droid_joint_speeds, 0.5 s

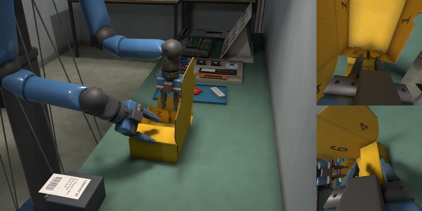R joints 8 -18 107 42 -56 -9, 452 -144 115, 62 47 -62, 1 -80 -60, 65. L joints -19 8 89 1 -99 -71, 456 84 80, -3 0 -100, -100 0 3, 36. Torso joints 789. Base. Camera 695 -962 657, -23 85 -47, 97 25 -2

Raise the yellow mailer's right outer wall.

[-0.25, 0.03, -0.03, -0.61, 0.18, 0.26, 0.53, 0.00, 0.02, -0.03, 0.00, 0.01, 0.00, 0.60, 0.000, 0.000, 0.000, -0.003]
